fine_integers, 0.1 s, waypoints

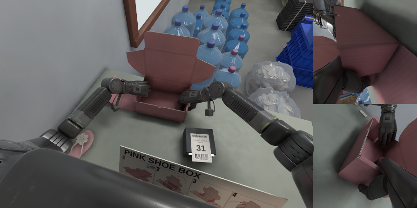R 485 -1 23, 6 3 -100, 5 100 3, 6, tips 17 35 123, 21 54 123, 4 57 123, -13 59 121, -29 65 109. L 523 236 35, 68 9 -73, -9 100 5, 0, tips 15 -39 124, 20 -52 125, 4 -51 125, -13 -50 123, -28 -49 109. Base. Head 17 56. Camera 55 21 668, 53 16 -83, 29 -96 0
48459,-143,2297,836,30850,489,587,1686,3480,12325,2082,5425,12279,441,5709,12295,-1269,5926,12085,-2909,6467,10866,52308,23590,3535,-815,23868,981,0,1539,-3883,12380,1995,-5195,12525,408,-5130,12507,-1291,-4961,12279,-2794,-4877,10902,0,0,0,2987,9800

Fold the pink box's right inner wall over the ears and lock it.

47919,-509,67,1146,31375,873,25,1693,5269,11724,2077,5157,12173,440,5623,12247,-1253,5925,11992,-2743,6550,10905,52213,23580,3261,-663,23726,856,7,1478,-5685,11680,1966,-4106,12057,481,-4690,12288,-1185,-4479,12054,-2736,-4827,10911,8,62,6,3029,9703
